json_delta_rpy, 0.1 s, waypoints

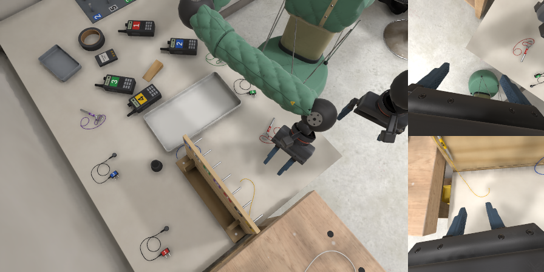R 894 150 101, 61 -11 -78, -17 -98 0, 42. L 696 298 202, 0 0 -100, 0 -100 0, 110. Camera 1172 72 916, -28 -18 -94, -53 85 0

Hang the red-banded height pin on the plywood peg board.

{"right": {"position": {"x": -49.3, "y": -21.2, "z": -9.2}, "rotation": {"roll": 2.2, "pitch": 12.6, "yaw": 4.3}}, "left": {"position": {"x": 0.2, "y": -0.5, "z": 0.2}, "rotation": {"roll": 0.1, "pitch": 0.0, "yaw": 0.0}}}
